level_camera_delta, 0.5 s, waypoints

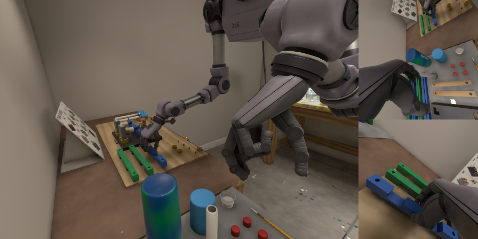R -158 412 764, 0 100 0, -85 0 -53, 18, tips 14 30 124, 22 63 125, 5 63 125, -11 40 60, -27 38 55. L 134 168 233, 16 93 -34, 86 -30 -41, 65, tips 15 -7 125, 24 -86 125, 5 -87 125, -11 -40 66, -27 -37 60. Base. Camera 466, -2 32 95, 100 5 0

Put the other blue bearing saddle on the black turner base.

R530402532500500500486t504529488i499484494m500487494r500501497l500501497 L499500499499500499501t500500500i500500500m500499500r500500499l500500500 B500500500
